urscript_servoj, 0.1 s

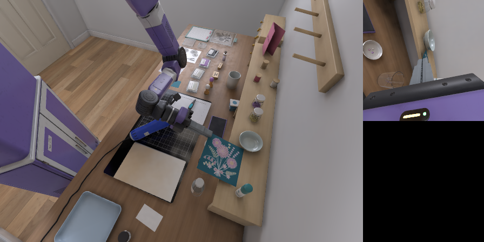R joints -15 28 138 125 -129 94 13, 435 -409 214, 70 -62 -35, 26 -23 94, 1. Torso joints 555. Camera 220 -649 768, 21 51 -84, 92 -39 0
servoj([-0.2576, 0.4877, 2.4103, 2.1898, -2.2500, 1.6491, 0.2186])
rq_move(252)
set_torso([0.555])

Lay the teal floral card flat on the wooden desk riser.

servoj([-0.2586, 0.4839, 2.3549, 2.1451, -2.2844, 1.5828, 0.2159])
rq_move(255)
